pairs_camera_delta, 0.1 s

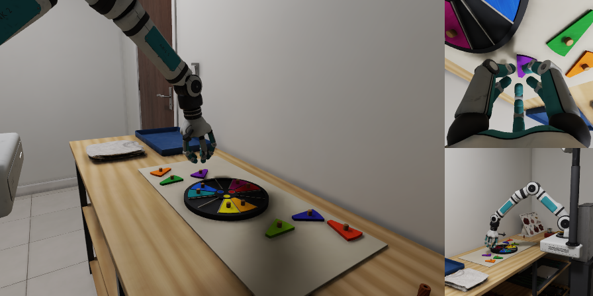R -78 31 952, 12 89 43, -45 -34 82, 31, tips 0 -23 147, 23 -7 147, 14 19 147, -14 19 147, -22 -7 147. Base. Camera 386, 3 -96 -28

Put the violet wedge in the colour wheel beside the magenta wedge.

position x=-1 y=+6 z=+24 rotation rx=-5.2 ry=+6.8 rz=+8.4 grip=+1 thumb thumb_x=+0 thumb_y=+0 thumb_z=+0 index index_x=+0 index_y=-1 index_z=+0 middle middle_x=+0 middle_y=+0 middle_z=+0 ring ring_x=+1 ring_y=-1 ring_z=+0 little little_x=+1 little_y=+0 little_z=+0 | base forward=+0 left=+0 turn_left=+0.0
